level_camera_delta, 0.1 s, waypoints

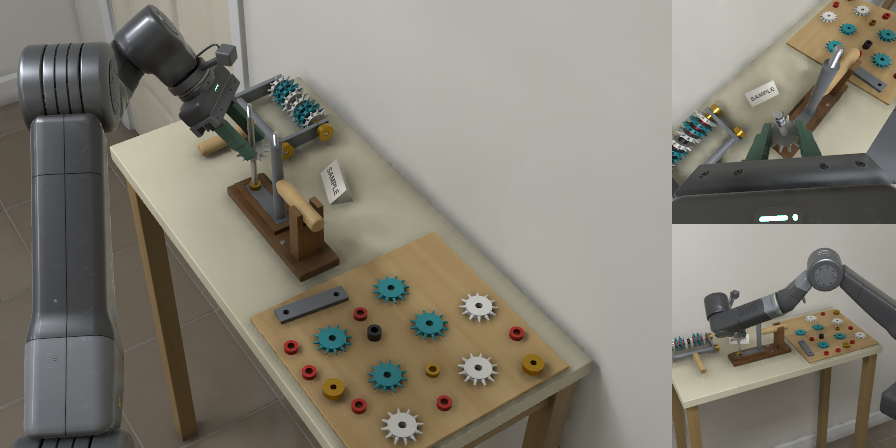R -133 984 1196, 62 77 -14, -22 0 -98, 34. Camera 1102, 0 70 72, 100 0 0

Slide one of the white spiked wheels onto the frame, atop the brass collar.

R500549499500500500491
